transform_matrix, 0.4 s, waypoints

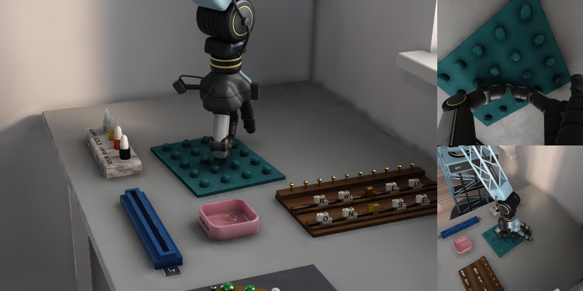R 671 84 800, 2 3 -100, 40 91 3, 10, tips 0 -21 158, 30 119 161, 0 12 160, -30 118 163. Base. Camera 376 -1213 1390, 19 90 -40, 98 -21 0
matrix: -0.915 0.404 0.015 0.671 0.405 0.914 0.029 0.084 -0.002 0.033 -0.999 0.800; gripper: 0.010; thumb: 0.000 -0.021 0.158; index: 0.030 0.119 0.161; middle: 0.000 0.012 0.160; ring: -0.030 0.118 0.163
base: 0.000 0.000 0.000

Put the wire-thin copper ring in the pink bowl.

matrix: -0.915 0.404 0.015 0.671 0.404 0.914 0.029 0.084 -0.002 0.033 -0.999 0.802; gripper: 0.000; thumb: 0.000 -0.019 0.157; index: 0.030 0.118 0.162; middle: 0.000 0.009 0.159; ring: -0.030 0.121 0.159
base: 0.000 0.000 -0.001
